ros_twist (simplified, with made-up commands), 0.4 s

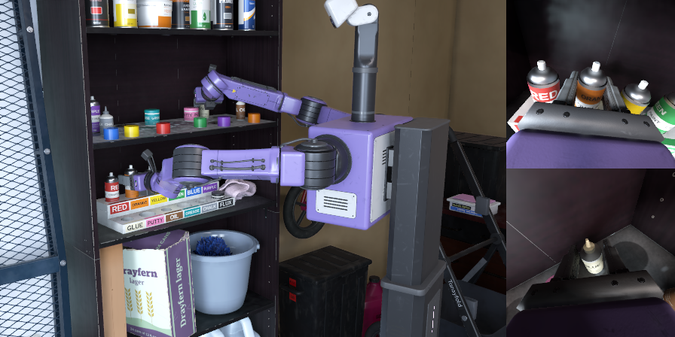R 745 -221 1202, 69 -59 -42, -65 -76 0, 46. L 784 129 994, 98 -19 -9, -19 -98 0, 45. Base. Camera -499 1412 1422, 52 -83 -22, -85 -53 0

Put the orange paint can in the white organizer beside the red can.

right_twist: {linear: {x: 0.000, y: 0.000, z: 0.000}, angular: {x: 0.00, y: 0.00, z: 0.00}}
right_gripper: {position: 0.046}
left_twist: {linear: {x: 0.000, y: -0.001, z: -0.026}, angular: {x: 0.00, y: 0.00, z: 0.00}}
left_gripper: {position: 0.035}
cmd_vel: {linear: {x: 0.000, y: 0.000}, angular: {z: 0.000}}
